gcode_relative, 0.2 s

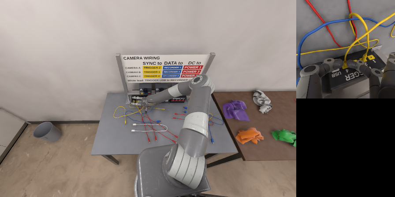R 687 92 49, 52 20 -83, 18 92 34, 8, tips 0 -19 159, 30 124 158, 0 13 161, -30 127 155. Base. Camera 15 146 989, 61 -9 -79, -14 -99 0

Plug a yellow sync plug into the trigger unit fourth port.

G91 G1 X-25.3 Y-1.1 Z14.0 A0.0 B0.0 C0.0 S27.6
M100 (thumb) 0.0 -6.9 0.1
M100 (middle) 0.0 10.1 -0.1
M100 (ring) 0.0 -1.1 1.1
